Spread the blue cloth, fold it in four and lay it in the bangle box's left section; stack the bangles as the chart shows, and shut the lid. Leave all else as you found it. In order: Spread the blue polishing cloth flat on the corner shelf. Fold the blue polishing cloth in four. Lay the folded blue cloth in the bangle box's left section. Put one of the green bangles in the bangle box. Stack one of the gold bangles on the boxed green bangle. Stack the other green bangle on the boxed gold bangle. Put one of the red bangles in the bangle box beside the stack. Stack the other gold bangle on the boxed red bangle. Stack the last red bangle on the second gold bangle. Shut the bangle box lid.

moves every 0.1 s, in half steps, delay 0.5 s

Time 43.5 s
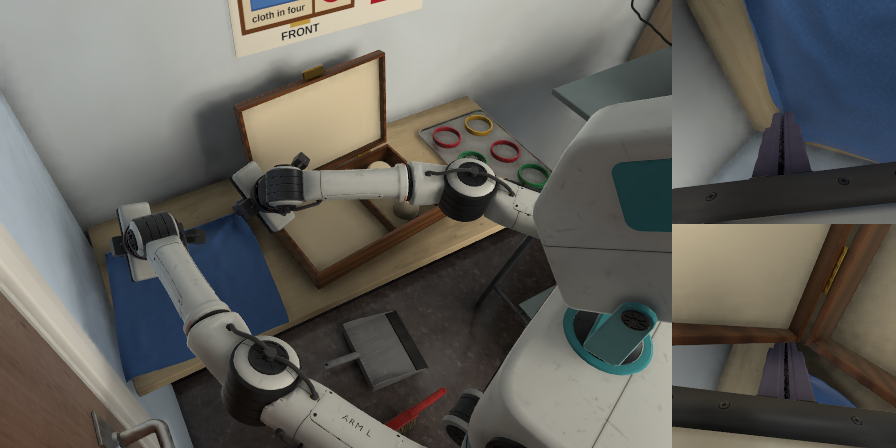C551 R452708426457576549559564451002e556658393 L398708399450575544523560424002e479654310

R493498503500516513500 L495500497500494500500
R486504511509506511500 L493502495500494500500
R483508514518498509500 L495502497500494500500
R489506509
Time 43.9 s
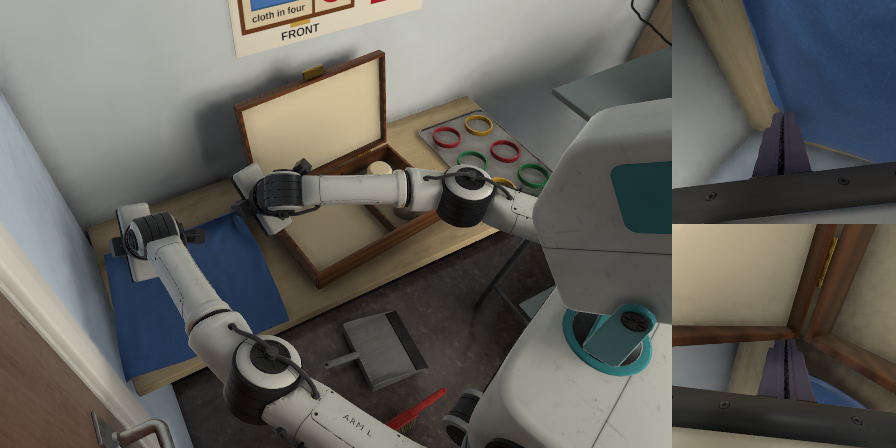C551 R451708426457574551552567447002e555660392 L398709398449575543524560424002e479655311

R497502505504498502500
hold
R500500500
R500500500500500500524 L500500500500500500523
